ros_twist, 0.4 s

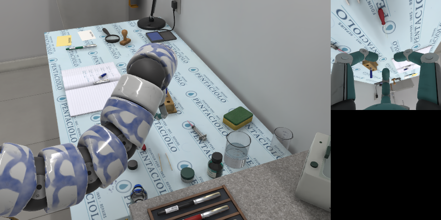R 486 276 121, -16 39 -91, -79 51 35, 37, tips 0 -26 133, 23 13 132, -23 13 133. Camera 484 -490 723, 7 79 -62, 100 -8 0

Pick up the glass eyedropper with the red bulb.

twist: {linear: {x: -0.035, y: -0.091, z: -0.080}, angular: {x: -0.54, y: -0.55, z: 1.37}}
gripper: {position: 0.038}
thumb: {thumb_x: 0.000, thumb_y: 0.000, thumb_z: 0.000}
index: {index_x: 0.000, index_y: 0.000, index_z: 0.000}
middle: {middle_x: 0.000, middle_y: 0.000, middle_z: 0.000}
